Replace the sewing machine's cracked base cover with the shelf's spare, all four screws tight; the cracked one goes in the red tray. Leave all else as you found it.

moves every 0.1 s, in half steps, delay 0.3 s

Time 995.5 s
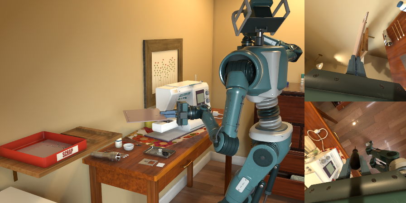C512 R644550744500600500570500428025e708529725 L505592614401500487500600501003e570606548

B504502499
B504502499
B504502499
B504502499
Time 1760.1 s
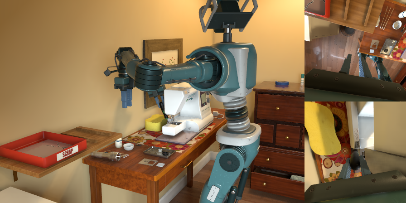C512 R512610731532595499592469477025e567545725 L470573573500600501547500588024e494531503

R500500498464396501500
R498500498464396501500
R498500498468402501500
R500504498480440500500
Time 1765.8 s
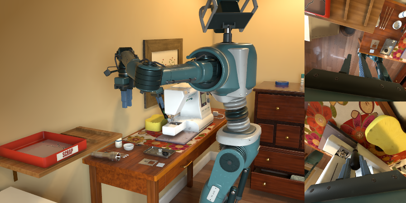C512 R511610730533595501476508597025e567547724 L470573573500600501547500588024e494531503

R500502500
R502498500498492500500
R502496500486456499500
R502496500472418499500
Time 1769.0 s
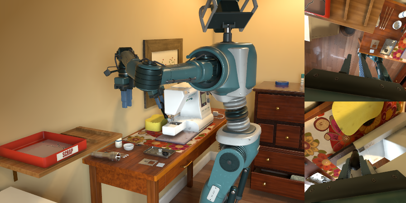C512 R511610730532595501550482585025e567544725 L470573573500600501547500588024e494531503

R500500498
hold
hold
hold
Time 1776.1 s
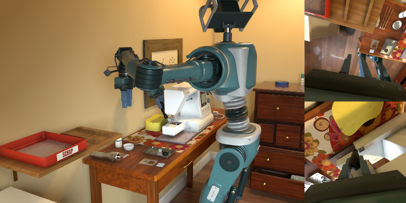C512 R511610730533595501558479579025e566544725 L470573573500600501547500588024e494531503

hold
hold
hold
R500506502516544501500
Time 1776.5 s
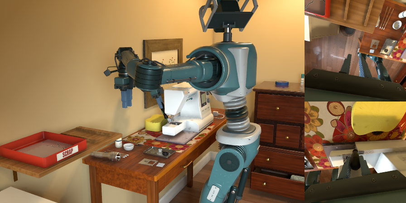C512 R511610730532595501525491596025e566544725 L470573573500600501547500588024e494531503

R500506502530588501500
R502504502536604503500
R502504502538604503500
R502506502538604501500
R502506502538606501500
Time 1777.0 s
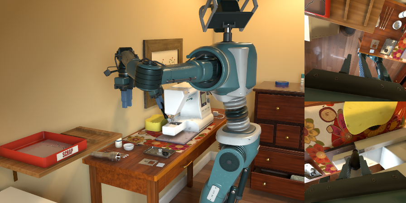C512 R511610730533594501561478576025e566544725 L470573573500600501547500588024e494531503

R502504502536606503500
R504504502536604503500
R502506500538604503500e504496504
R502506500538604501500
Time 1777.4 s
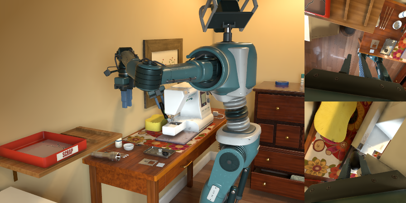C512 R511610730533594501594467504025e567545725 L470573573500600501547500588024e494531503

R502506500536604501500
R502504502536604503500
R502504500536604503500
R502506500538604503500
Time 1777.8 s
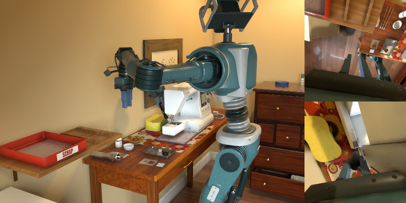C512 R511610730533594501567478429025e567544725 L470573573500600501547499588024e494531503

R502506500538604501500
R502506500536604501500
R502506500536604503500
R502506500536604503500
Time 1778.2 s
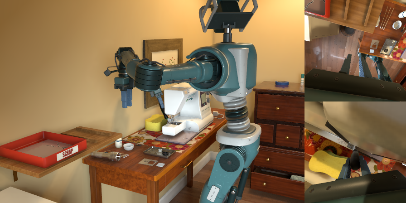C512 R512610730533595501506499400025e567545725 L470573573500600501547500588024e494531503

R500506502536604501500
R500506500536604501500
R500506500538604501500
R500506500536604501500
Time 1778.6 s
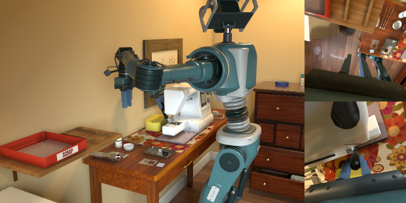C512 R512610730532595501427525436025e567546725 L470573573500600501547500588024e494531503

R500506502536604501500
R502506502536604501500
R502506502536604501500
R502506502536604501500
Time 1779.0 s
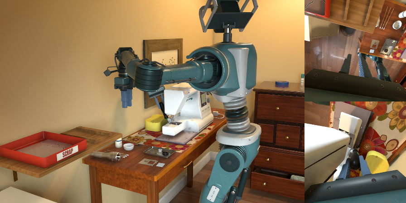C512 R511610730532595501406532514025e567546725 L470573573500600501547500588024e494531503

R502506502536604501500
R502504502534598501500
R502502502522560500500
R500498502506514499500
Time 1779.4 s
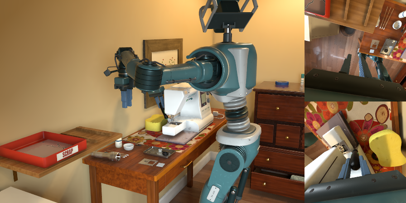C512 R511610730532595501438521576025e567547725 L470573573500600501547500588024e494531503

R500496500486460499500
R502496500472418499500
R502498500466400499500
R500500500464396499500
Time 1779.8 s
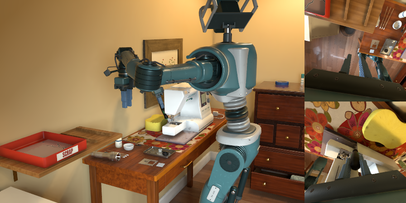C512 R511610730532595501474508596025e567547725 L470573573500600501547500588024e494531503

R500500500464396499500
R500500500464396499500
R500500500464396499500
R500500500464396499500
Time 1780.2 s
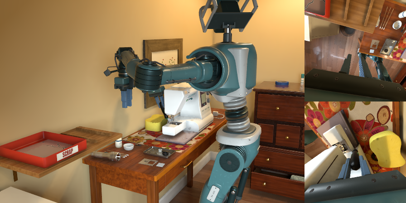C512 R511610730532595501417528548025e567547725 L470573573500600501547500588024e494531503

R500498500464396499500
R500498500464396499500
R500500502464396499500
R500500502464398499500
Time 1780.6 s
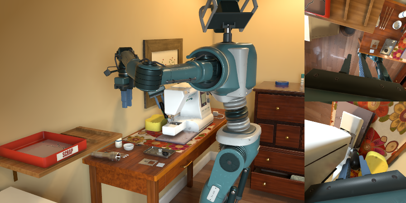C512 R511610730533594501411531468025e567546725 L470573573500600501547500588024e494531503

R500500502464398499500
R500500502464396499500
R500500502462396499500
R500500502464396499500
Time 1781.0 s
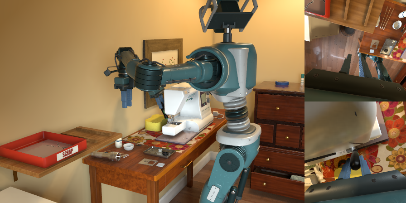C512 R511610730533595501462514409025e567546725 L470573573500600501547500588024e494531503

R498500500464396499500
R498500500464396499500
R498500500464396499500
R500500500464396499500
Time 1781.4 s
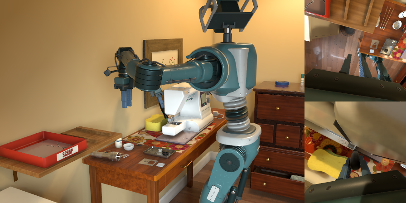C512 R511610730533595501538488408025e567545725 L470573573500600501547500588024e494531503

R498500500462396499500
R498500500462398499500
R498500500464398499500
R500500500464396499500
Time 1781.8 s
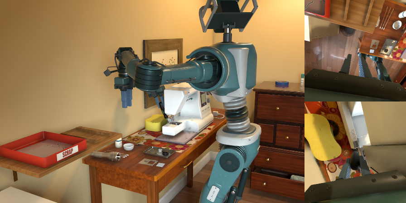C512 R511610730533595501590470468025e567545725 L470573573500600501547500588024e494531503

R498500500464396499500
R498500500464396499500
R498500498464396499500
R500500498466404501500
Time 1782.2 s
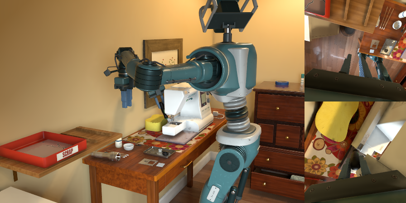C512 R511610730533595501583471548025e566545725 L470573573500600501547500588024e494531503

R502504500478440502500
R502506500492478501500
R500506500
hold
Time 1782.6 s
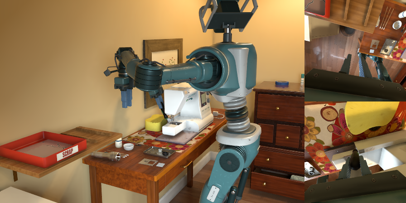C512 R511610730533595501534488593025e566544725 L470573573500600501547500588024e494531503

hold
R502504500
R504504500504508502500
R504504502516544501500e500496502
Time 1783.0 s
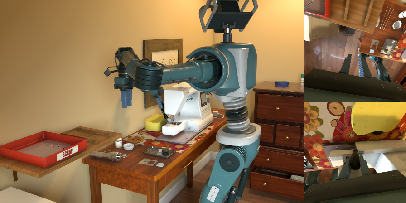C512 R511610730533594500525491596025e566545725 L470573573500600501547500588024e494531503

R502506502528582501500
R502506502536602501500
R502504502538606501500
R502504502536606501500
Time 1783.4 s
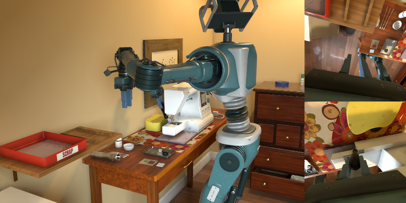C512 R511610730532595501553481583025e567544725 L470573573500600501547500588024e494531503

R504504502536606501500
R504504502538604501500
R504504500538604501500
R504506500538606501500
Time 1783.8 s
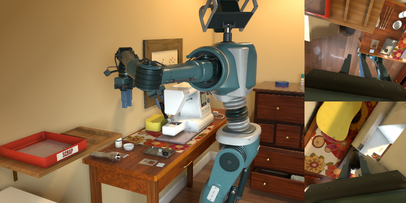C512 R511610730532595500594468514025e567544725 L470573573500600501547500588024e494531503

R504506502536606501500
R502504502536604501500
R502506500536604501500
R502506500538604501500
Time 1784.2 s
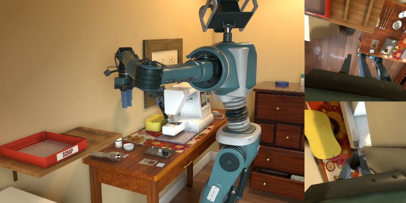C512 R512610730532595501573475437025e567545725 L470573573500600501547500588024e494531503

R502504500536600501500
R502502502526576502500
R502498502518550500500
R500494500514538501500
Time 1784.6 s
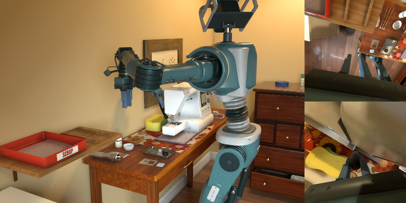C512 R512610730532595501507499400025e567546725 L470573573500600501547500588024e494531503

R500492500512532499500
R498494500508520499500
hold
hold
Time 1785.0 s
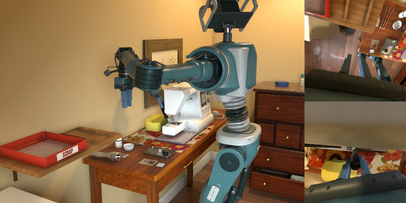C512 R512609730532595500474509404025e568545725 L470573573500600501547500588024e494531503

hold
R492492497500502496500
R481488494501506494500
R473490490503510492500
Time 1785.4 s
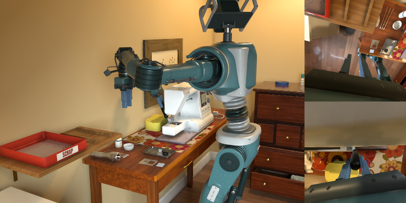C512 R512609730532595501471511405025e568545725 L470573573500600501547500588024e494531503

R469494489503510490500
R466492481503506492500
R463488471504500496500
R461484465504496498500
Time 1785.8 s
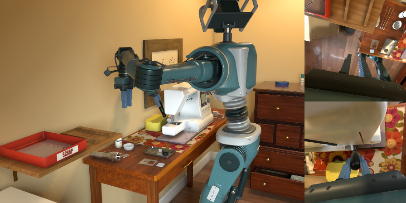C512 R506607728538592500466514407025e559545720 L470573573500600500547500588024e494531503

R461482463504498498500
R461482463506500497500
R461484463506500497500
R461484463506502497500
